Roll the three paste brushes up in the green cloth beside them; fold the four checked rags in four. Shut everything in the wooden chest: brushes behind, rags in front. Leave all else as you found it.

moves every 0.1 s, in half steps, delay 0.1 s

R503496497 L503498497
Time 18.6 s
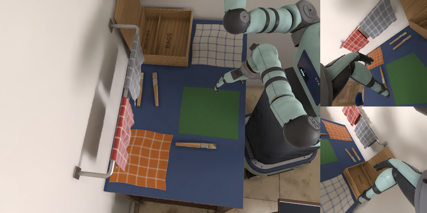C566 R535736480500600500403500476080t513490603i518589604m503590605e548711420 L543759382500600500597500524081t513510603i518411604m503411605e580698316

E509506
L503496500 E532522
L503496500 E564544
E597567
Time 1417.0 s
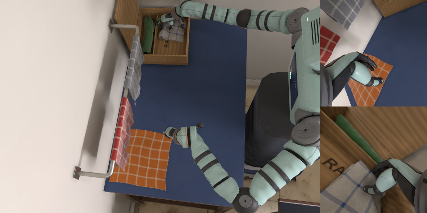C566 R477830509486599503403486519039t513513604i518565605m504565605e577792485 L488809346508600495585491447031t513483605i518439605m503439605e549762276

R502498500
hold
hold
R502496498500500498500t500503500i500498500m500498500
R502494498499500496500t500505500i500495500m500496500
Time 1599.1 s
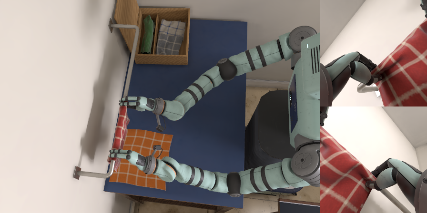C566 R444749362401514509486401502011t513526605i517550607m504549608e546774409 L437749314402514516514599498011t513475604i519451607m504452608e548800295

R522498499t501514496i499483495 L524498499
R526496499 L524496499
R528496498e501504508 L526496499
R528496498 L528496498
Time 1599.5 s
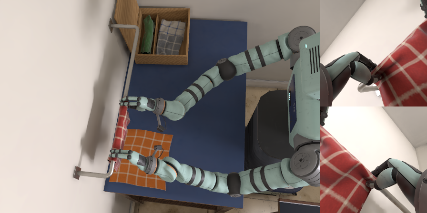C566 R444749362401514509486401502012t513527605i517551608m504551609e547775410 L438749314402514516514599499013t513475604i520449608m504450609e549801294

R528496498m500487494 L526496499
R528498498 L522498499
R520500497 L516502500
R502504502 L502504500i498508497
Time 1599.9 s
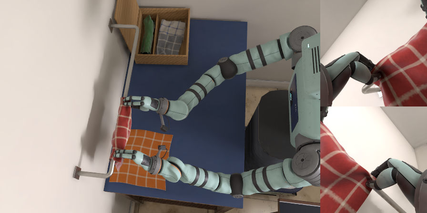C566 R449748362401513509487401502000t513531604i516543606m503543605e547776411 L444748314402513516513599498000t513470603i518459605m504458605e551802294

R498504502 L498504500
R504500501 L502500502
L508494503i500508497m500503499
R508496503t501510496 L508494501t501492498
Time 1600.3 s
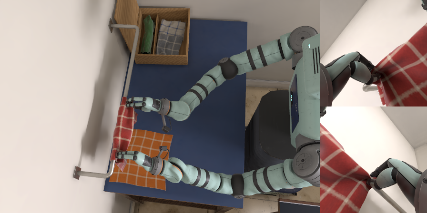C566 R449749362401514509486401502000t513531604i516542606m503542605e547777411 L443749314402514516514599498000t513471603i517460605m504460604e551803294

hold
Lt501491498m500503499
Li498508497m500504499
R502496502
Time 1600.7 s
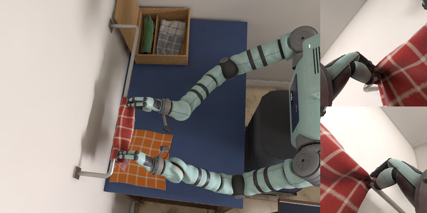C566 R449749362401514509486401502000t513530604i516542605m503542605e548777411 L444749313402514516514599498000t513471604i518460605m504460605e551803294

Lm500504498
Lt501490497
hold
hold
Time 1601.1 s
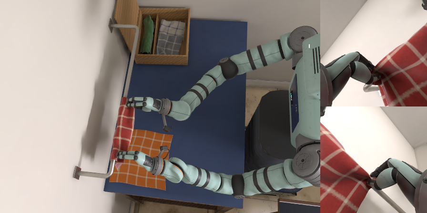C566 R449749362401514509486401502000t513530604i516542605m504542605e547777411 L444749313402514516514599498000t513471604i517460605m504461605e551803294

Li500509496
hold
hold
hold
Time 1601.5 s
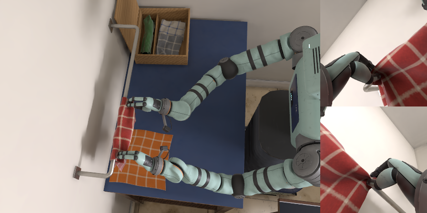C566 R449749362401514509486401502000t513530604i516542605m504542605e547777411 L444749313402514516514599498000t513471604i518460605m504461605e551803294

hold
hold
hold
Rt501513496i500490496m500495498 Lt501488496i498510495m500504498
